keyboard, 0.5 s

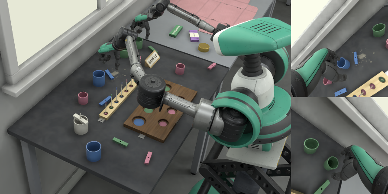R 44 1119 1822, -1 100 -2, -89 0 46, 45, tips 15 6 125, 15 87 125, 6 44 74, -10 41 66, -21 39 60. L -89 1068 1478, 1 100 -2, 81 -2 -58, 38, tips 15 -10 125, 15 -82 126, 6 -44 73, -10 -40 65, -21 -39 59. Base. Camera 1191, 4 65 76, 100 -7 0

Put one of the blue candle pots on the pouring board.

R> x1 L> a39 f40 w12 e1 z12 thumb -1 18 0 index -1 -19 0 middle 0 0 3 ring 0 0 3 little 0 0 3
